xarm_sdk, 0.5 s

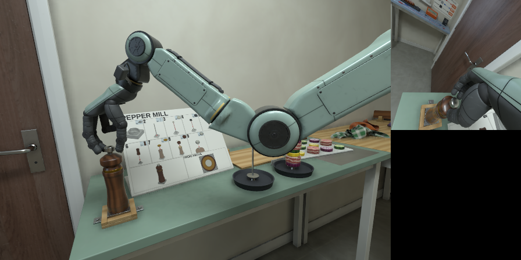R 810 136 203, 0 -2 -100, 98 21 0, 36, tips 19 28 149, 31 84 150, 8 84 150, -13 48 80. Base. Camera 404 488 325, 40 -90 -19, -92 -39 -6
arm.set_servo_cartesian([809.7, 135.5, 202.6, -179.7, 0.8, 101.9])
arm.set_gripper_position(268)
arm.move_thumb(19.4, 28.5, 148.6)
arm.move_index(30.7, 83.9, 150.2)
arm.move_middle(7.8, 83.9, 149.9)
arm.move_ring(-13.2, 48.3, 79.5)
base.move(0.0, 0.0, 0.0)

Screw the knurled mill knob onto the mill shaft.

arm.set_servo_cartesian([810.5, 135.2, 201.8, -180.0, -0.1, 146.4])
arm.set_gripper_position(267)
arm.move_thumb(19.0, 28.7, 148.7)
arm.move_index(30.3, 83.8, 150.3)
arm.move_middle(7.8, 84.0, 150.0)
arm.move_ring(-13.2, 48.8, 78.8)
